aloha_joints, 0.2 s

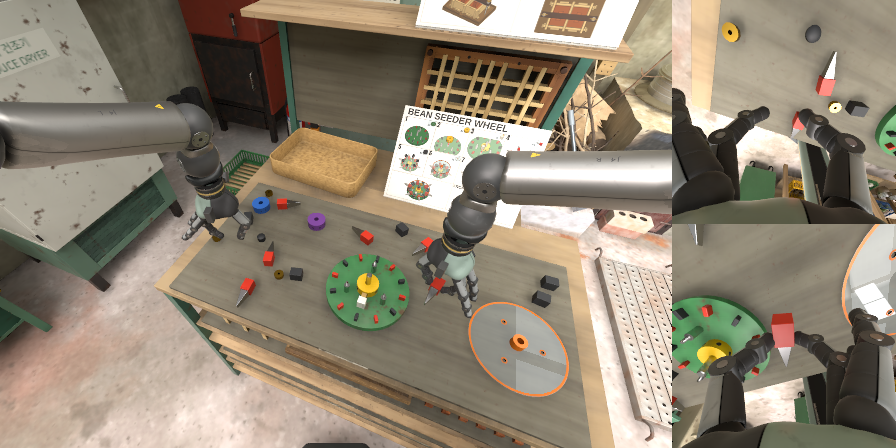R joints 98 42 -118 107 -67 -1 -78, 492 -234 114, 0 0 -100, -63 -78 0, 18, tips 0 -19 144, 23 78 145, 0 17 146, -23 85 142. L joints 102 31 -125 77 -64 16 -136, 621 270 141, 1 1 -100, -4 -100 -1, 34, tips 0 27 145, 23 -102 129, 0 -25 147, -23 -101 131. Torso joints 827. Base. Head 0 48. Camera 135 0 721, 67 0 -75, 0 -100 0
[1.787, 0.537, -2.189, 1.347, -1.112, 0.276, -2.366, 0.27, 0.000, 0.027, 0.145, 0.023, -0.102, 0.129, 0.000, -0.025, 0.147, -0.023, -0.101, 0.131, 1.714, 0.740, -2.054, 1.868, -1.173, -0.011, -1.362, 0.14, 0.000, -0.019, 0.144, 0.023, 0.078, 0.145, 0.000, 0.017, 0.146, -0.023, 0.085, 0.142, 0.827, 0.000, 0.000, 0.000, 0.001, 0.837]

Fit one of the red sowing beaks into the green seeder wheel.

[1.781, 0.537, -2.191, 1.344, -1.106, 0.272, -2.366, 0.27, 0.000, 0.027, 0.145, 0.023, -0.102, 0.129, 0.000, -0.025, 0.147, -0.023, -0.103, 0.129, 1.717, 0.616, -2.051, 1.944, -1.160, -0.023, -1.461, 0.03, 0.000, -0.005, 0.139, 0.023, 0.078, 0.145, 0.000, -0.005, 0.137, -0.023, 0.085, 0.143, 0.830, 0.000, 0.000, 0.000, 0.001, 0.838]
